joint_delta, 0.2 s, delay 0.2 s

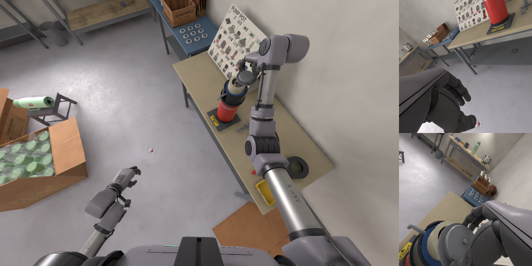R joints 52 -2 77 14 -95 -20, 686 -208 436, 0 0 -100, 89 45 0, 65, tips 15 5 124, 24 85 125, 5 86 125, -12 43 56, -28 40 50. L joints -53 35 131 7 -38 22, 231 340 173, 0 0 -100, -99 15 0, 26, tips 15 -26 124, 22 -67 125, 5 -68 125, -11 -40 66, -27 -38 60. Torso joints 558. Base. Camera 215 1 924, 35 1 -94, 2 -100 0

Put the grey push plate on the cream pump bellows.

R499481447496556478485t501520499i499490500m500491499r500500500l500500500 L501501500501500500500t500499500i500500500r500500500l500500500 B500500500
